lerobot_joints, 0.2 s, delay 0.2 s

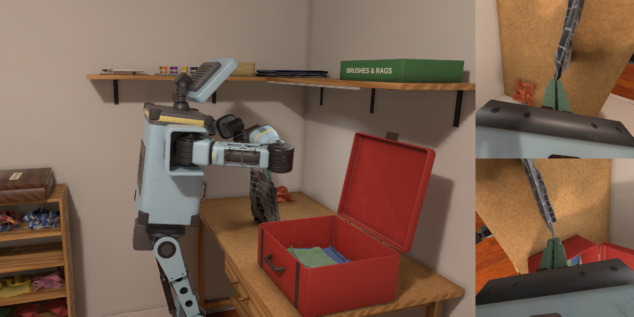R joints 94 29 -81 125 -110 100 3, 386 -84 311, 36 -1 -93, 93 -1 36, 2. L joints 91 52 -77 133 71 -94 -12, 385 201 307, 36 -1 -93, -93 1 -36, 2. Torso joints 517. Base. Camera -249 -1739 767, 28 94 -21, 96 -28 2
{"right_j1.pos": 94.3, "right_j2.pos": 29.0, "right_j3.pos": -81.4, "right_j4.pos": 124.5, "right_j5.pos": -109.7, "right_j6.pos": 99.7, "right_j7.pos": 3.3, "right_grip.pos": 2, "left_j1.pos": 90.5, "left_j2.pos": 52.3, "left_j3.pos": -77.2, "left_j4.pos": 133.4, "left_j5.pos": 71.0, "left_j6.pos": -94.0, "left_j7.pos": -12.1, "left_grip.pos": 2, "t1.pos": 516.6, "forward.pos": 0.0, "left.pos": 0.0, "turn_left.pos": 0.0}

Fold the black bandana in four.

{"right_j1.pos": 90.3, "right_j2.pos": 28.9, "right_j3.pos": -83.3, "right_j4.pos": 129.5, "right_j5.pos": -108.8, "right_j6.pos": 99.7, "right_j7.pos": 8.7, "right_grip.pos": 0, "left_j1.pos": 86.5, "left_j2.pos": 54.0, "left_j3.pos": -79.1, "left_j4.pos": 138.9, "left_j5.pos": 71.1, "left_j6.pos": -94.0, "left_j7.pos": -7.8, "left_grip.pos": 4, "t1.pos": 516.9, "forward.pos": 0.1, "left.pos": 0.0, "turn_left.pos": 0.0}
